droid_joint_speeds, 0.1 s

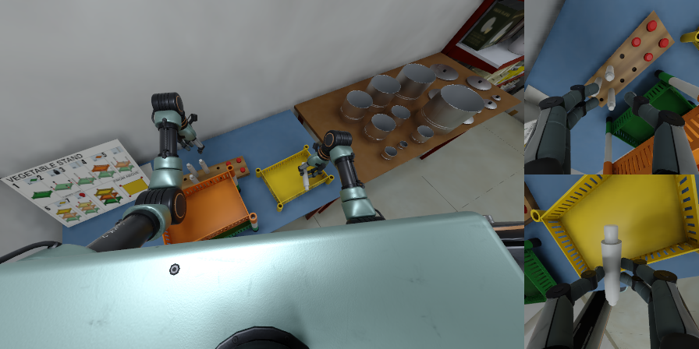R joints 9 11 88 27 -98 92, 458 -246 147, -4 27 -96, -1 -96 -27, 17, tips 0 -17 144, 12 18 146, -12 17 146. L joints 33 0 73 0 -106 58, 584 235 242, 0 0 -100, -54 -84 0, 36, tips 0 27 145, 12 -26 146, -12 -26 147. Torso joints 863. Base. Camera 117 -7 864, 45 -5 -89, -11 -99 0

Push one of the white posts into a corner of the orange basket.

[-0.36, 0.15, 0.59, 0.77, -0.01, -0.83, 0.98, 0.000, 0.000, 0.000, 0.000, 0.000, 0.000, 0.000, 0.000, 0.000, 0.00, 0.00, 0.01, 0.00, 0.00, 0.00, 0.72, 0.000, 0.000, 0.000, 0.000, 0.000, 0.000, 0.000, 0.000, 0.000, 0.000, 0.000, 0.000, 0.00]
